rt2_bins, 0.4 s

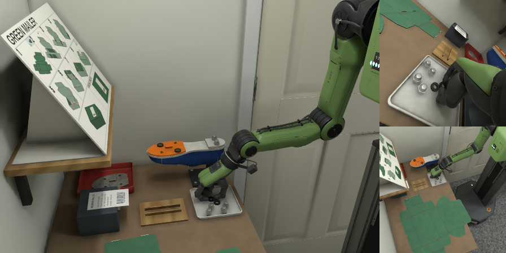R 447 -223 780, 0 -3 -100, 99 -14 0, 7, tips 18 31 106, 18 62 108, 7 44 71, -10 40 63. Base. Camera 776 566 1494, -28 -84 -46, -95 31 0

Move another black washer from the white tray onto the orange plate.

0 128 128 141 128 128 127 255 128 128 128 128 128 128 128 128 125 128 128 125 128 128 128
